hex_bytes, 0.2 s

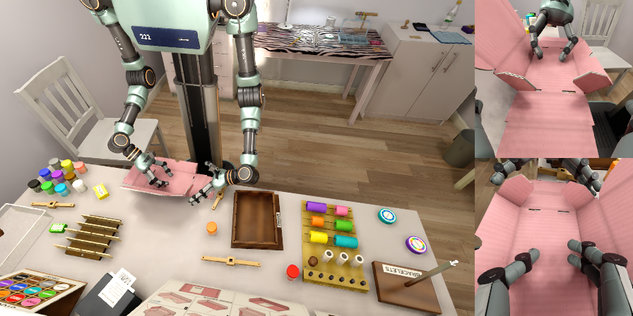R -294 795 595, 70 68 -23, -18 -15 -97, 40, tips 0 -29 145, 12 28 147, -12 27 146. L -162 791 578, -89 42 18, 20 0 98, 126, tips 0 101 126, 12 -102 129, -12 -101 130. Base. Camera 817, 1 74 67, 100 -1 0

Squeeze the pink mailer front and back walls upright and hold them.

800800800800800800AA580080080080080080080080080082C7FE8E4803821801000800800800800800800800800800800800800
